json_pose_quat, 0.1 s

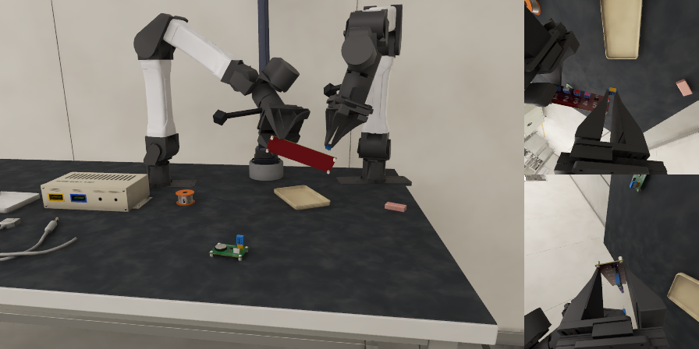R 334 10 164, 82 32 -48, -41 -27 -87, 39. L 287 129 157, 13 -33 -93, -2 94 -34, 11. Camera 1138 -42 325, -96 2 -27, 3 100 -1
{"right": {"position": [0.334, 0.010, 0.164], "rotation": [0.407, -0.734, 0.448, -0.309], "gripper": 0.039}, "left": {"position": [0.287, 0.129, 0.157], "rotation": [0.064, -0.021, 0.983, -0.169], "gripper": 0.011}}

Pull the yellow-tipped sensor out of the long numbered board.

{"right": {"position": [0.347, 0.013, 0.160], "rotation": [0.401, -0.724, 0.489, -0.275], "gripper": 0.034}, "left": {"position": [0.281, 0.160, 0.182], "rotation": [0.091, -0.005, 0.982, -0.166], "gripper": 0.008}}
